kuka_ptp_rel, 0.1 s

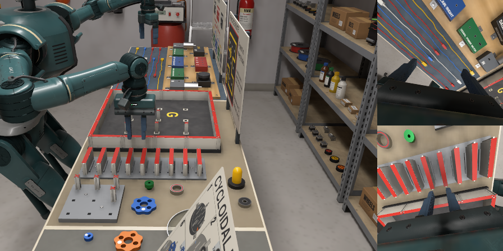R joints 80 71 -75 111 -91 96 -50, 411 -336 941, 0 1 -100, -100 0 0, 29. L joints 100 81 -81 103 -84 109 -122, 386 438 1038, 0 0 -100, 58 -82 0, 110. Torso joints 358. Base. Camera 532 -1289 1448, 3 89 -45, 100 -2 3

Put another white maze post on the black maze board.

R: PTP_REL {A1 -0.57, A2 2.99, A3 0.48, A4 -1.28, A5 0.37, A6 -0.52, A7 -3.76}
